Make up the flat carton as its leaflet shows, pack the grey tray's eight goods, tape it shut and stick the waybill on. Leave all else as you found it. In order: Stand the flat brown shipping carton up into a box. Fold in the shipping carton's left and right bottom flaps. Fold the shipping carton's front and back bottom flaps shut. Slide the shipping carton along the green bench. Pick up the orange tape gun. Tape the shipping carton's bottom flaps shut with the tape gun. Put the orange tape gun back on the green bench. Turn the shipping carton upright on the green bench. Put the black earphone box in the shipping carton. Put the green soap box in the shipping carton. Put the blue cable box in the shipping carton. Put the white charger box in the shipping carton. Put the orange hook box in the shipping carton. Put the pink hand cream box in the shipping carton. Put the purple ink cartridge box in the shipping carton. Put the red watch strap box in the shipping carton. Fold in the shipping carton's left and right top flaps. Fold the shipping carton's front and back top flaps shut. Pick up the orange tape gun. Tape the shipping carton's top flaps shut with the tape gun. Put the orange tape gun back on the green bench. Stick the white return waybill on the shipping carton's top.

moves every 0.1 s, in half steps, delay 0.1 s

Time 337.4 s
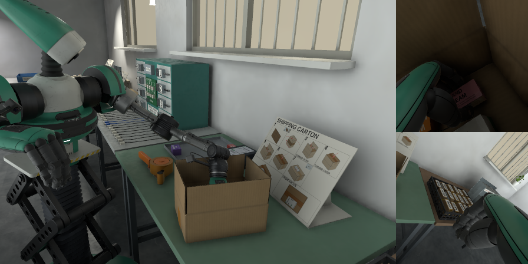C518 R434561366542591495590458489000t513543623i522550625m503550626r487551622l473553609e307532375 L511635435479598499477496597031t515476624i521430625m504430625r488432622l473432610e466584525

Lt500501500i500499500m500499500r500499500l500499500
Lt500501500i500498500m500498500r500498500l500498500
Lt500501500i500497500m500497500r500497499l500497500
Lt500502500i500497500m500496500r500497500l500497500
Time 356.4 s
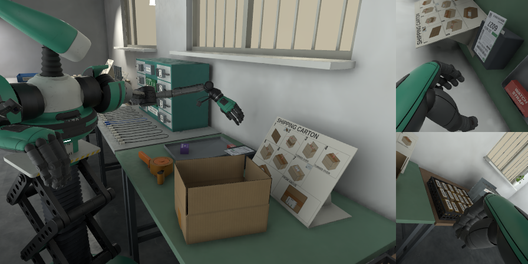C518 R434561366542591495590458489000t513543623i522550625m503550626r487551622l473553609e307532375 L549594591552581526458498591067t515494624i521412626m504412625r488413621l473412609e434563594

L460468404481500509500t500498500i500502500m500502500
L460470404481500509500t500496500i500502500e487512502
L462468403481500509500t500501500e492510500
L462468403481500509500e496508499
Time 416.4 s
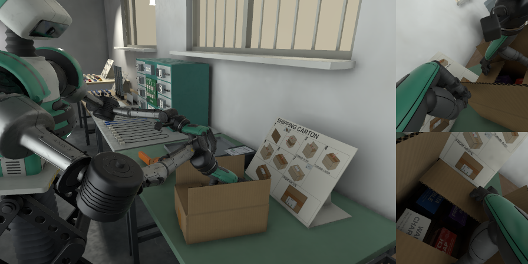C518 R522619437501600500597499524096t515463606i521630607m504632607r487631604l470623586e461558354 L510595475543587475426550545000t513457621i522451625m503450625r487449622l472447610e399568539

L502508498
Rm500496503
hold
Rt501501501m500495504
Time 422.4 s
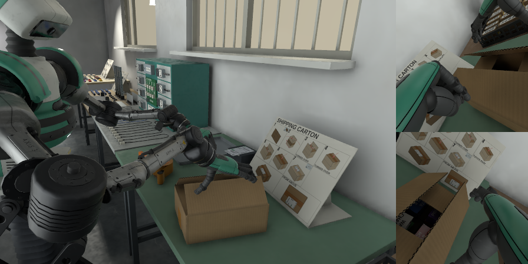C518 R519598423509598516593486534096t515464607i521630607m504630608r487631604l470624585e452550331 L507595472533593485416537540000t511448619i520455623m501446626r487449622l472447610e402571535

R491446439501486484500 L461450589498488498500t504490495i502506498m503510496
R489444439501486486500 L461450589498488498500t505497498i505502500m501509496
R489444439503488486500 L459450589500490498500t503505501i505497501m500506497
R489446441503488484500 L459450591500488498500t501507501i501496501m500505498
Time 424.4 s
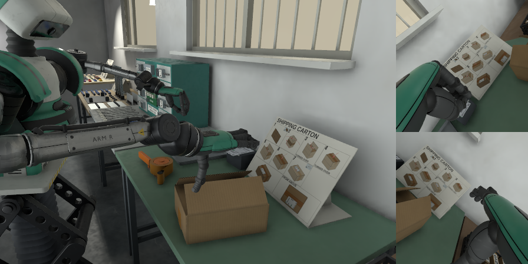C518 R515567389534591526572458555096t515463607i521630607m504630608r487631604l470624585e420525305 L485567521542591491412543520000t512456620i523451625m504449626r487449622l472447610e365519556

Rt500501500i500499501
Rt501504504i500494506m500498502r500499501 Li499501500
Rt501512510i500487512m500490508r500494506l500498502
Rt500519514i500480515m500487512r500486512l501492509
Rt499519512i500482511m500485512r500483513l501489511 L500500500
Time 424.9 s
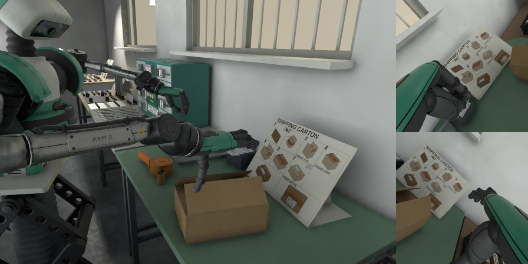C518 R515567389534591526572458555096t515468611i521624613m504627612r488629606l470623586e420525305 L485567521541591491412542520000t512456620i522451625m504449626r487449622l472447610e365519556

Rt500513507i500488506m500488508l501488510
Rm500489505r500490506
Rr500493503l500496503
Rl500496503
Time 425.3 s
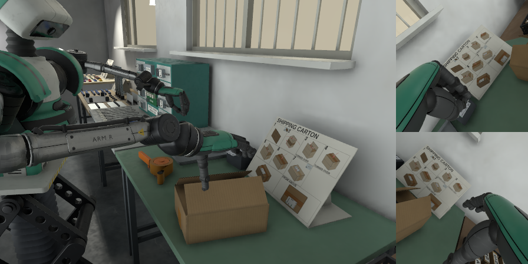C518 R515567389534591526572458555096t515487623i521606624m504610624r488611620l471609599e420525305 L485567521541591491412542520000t512456620i522451625m504449626r487449622l472447610e365519556

Rl501496503 B500501502
B499507505
B498516510
B497524515
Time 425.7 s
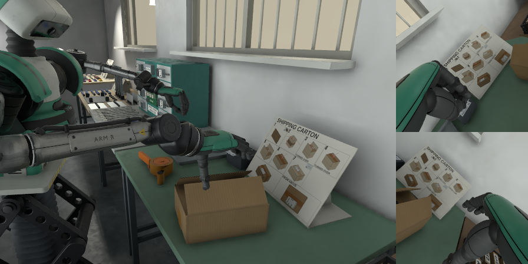C518 R515567391533591526571458556096t515488623i521606624m504606625r488607621l472605602e421525307 L484567522541591492411542519000t512456620i522451625m504449626r487449622l472447610e364519557

B495531520
B494538524
B493544527
B492548530
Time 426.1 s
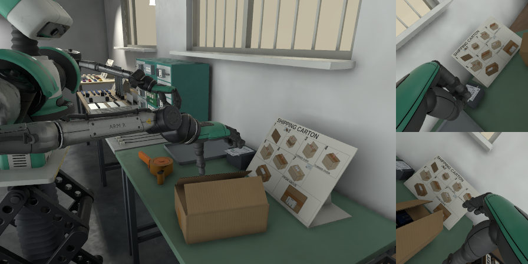C518 R512567411532591528568458560096t515488623i521606624m504606625r488607621l472604602e423525321 L474567541542591494410542514000t512456620i522451625m504449626r487449622l472447610e351519568

B492550532
Li499502499 B492550532
B492550531
B492548530
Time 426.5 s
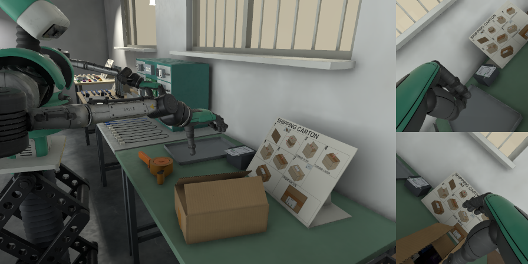C518 R505567443529591531562458566096t515488623i521606624m504606625r488607621l472604602e424525345 L455567569542591498410542506000t512456620i522451625m504449626r487449622l472447610e330519584

B493543528
B494538525
B495532520
B497524515
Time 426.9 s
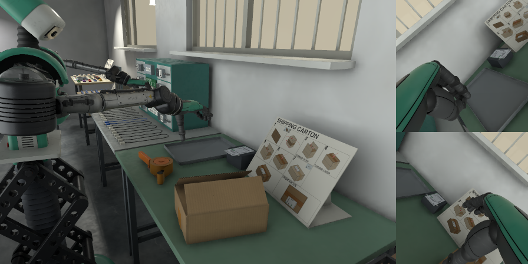C518 R495567472527591533556458571096t515488623i521606624m504606625r488607621l472604602e424525367 L435567593543590501410543498000t512456620i521451625m504449626r487449622l472447610e310519597

B498515510
R504502495 B499507505
hold
Li500502500
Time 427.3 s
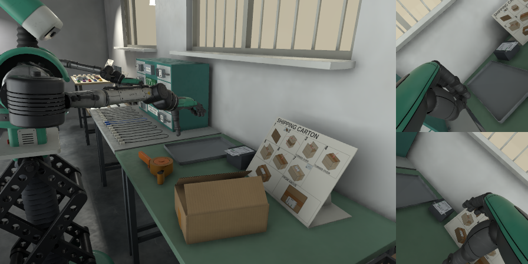C518 R491567483526591534554458573096t515488623i521606624m504606625r488607621l472604602e423526375 L427567602543590502410543495000t512456620i521451625m504449626r487449622l472447610e302519602

hold
hold
hold
hold
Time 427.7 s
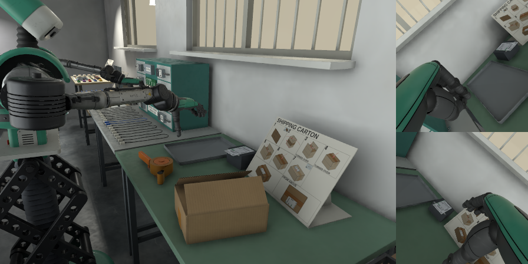C518 R492567482525591534554458573096t515488623i521606624m504606625r488607621l472604602e423526375 L427567601542591503410542495000t511457621i522452625m504449626r487449622l472447610e302519602

hold
hold
R476522536493504506500t500509501i500495501m500495500r500495500l500497502
R452542572489508513500t500515501i500490501m500490500r500489500l500492504
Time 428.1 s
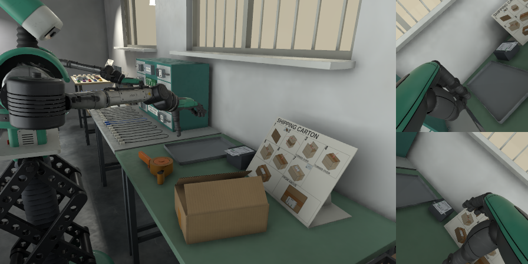C518 R492567482525591534554458573096t515488623i521606624m504606625r488607621l472604602e423526375 L427567601542591503410542495000t511457621i522452625m504449626r487449622l472447610e302519602

R444548588489510513500t500515501i500488501m500488500r500488500l500491505
R445548586488510510500t499512500i500488500m500488500r500488500l500492504
R444548584488510510500t499506500i500489500m500488500r500488500l500492503
R444548582490510509500t500506500i500490500m500488500r500489500l500489502
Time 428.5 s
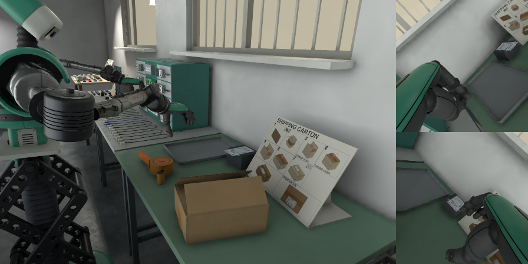C518 R481577498519595525563469571072t515505624i521592626m504593625r488593621l472595607e435536386 L427567601542591503410542495000t511457621i522452625m504449626r487449622l472447610e302519602

R443548581490508509500t500505500i500496500m500495500r500495500l500493501e550556591
R442548583488508509500t500501500i501500500m499500500r500497500l500496500e543552597
R444546584488508509500t500509500i500496500m500499500
R444546584490508509500t500501500i500498500m500498500 Li501500500
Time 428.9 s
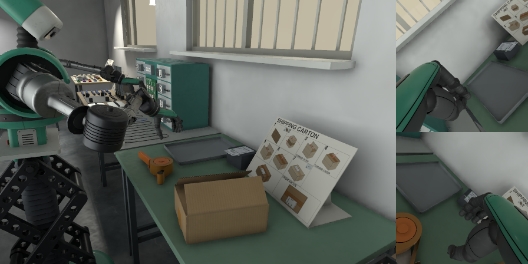C518 R468588515513598516570479569058t515511624i521584626m504584625r488583621l472585609e446548405 L427567601542591503410542495000t511457621i522452625m504449626r487449622l472447610e302519602

R443550581490508509500t500506500i500496500m500497500
R441550579490508509500t500497500i500501500m500499500
R441548579491508507500t500498500i500501500e497534607
R441548579491510507500i500501500e490528607
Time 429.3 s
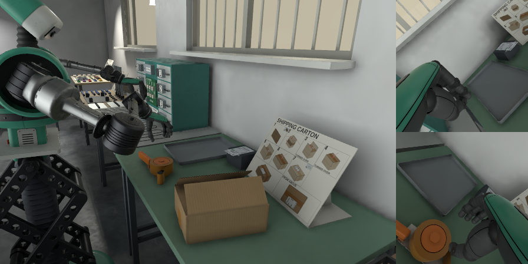C518 R456598533506599508575490565050t515515625i521580626m504581625r488582621l473584609e449559428 L427567601542591503410542495000t512457621i522452625m504449626r487449622l472447610e302519602

R441546579491510507500e480528606 Li499500500
R439548578491508507500e470526604
R439548578491508507500e461522601
R443544573493508508500e458516591
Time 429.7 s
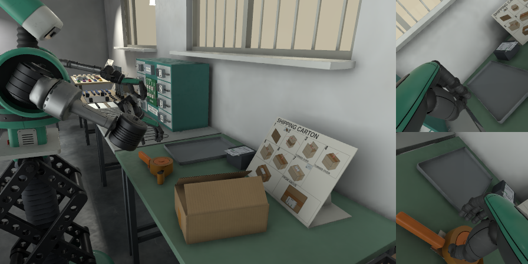C518 R442609550500600501580500560053t515513624i521581626m504581625r488582621l473584609e445565451 L427567601542591503410542495000t512457621i522451625m504449626r487449622l472447610e302519602

R465526544496506505500
R486508514
hold
hold
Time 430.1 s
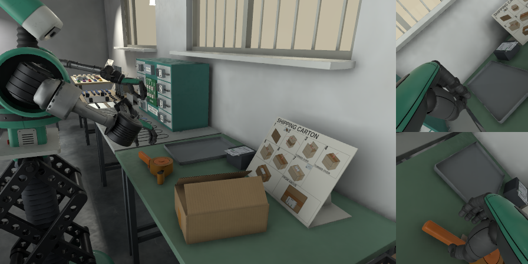C518 R434615560496600497583505556053t515513624i521581626m504581625r488582621l473584609e439567464 L427567601542591502410542495000t512457621i522451625m504449626r487449622l472447610e302519602

hold
R497538501503500499500t500501500r500499500l500499500
R494576504503502497500i500499500m500499500
R494586504503502497500r500499500
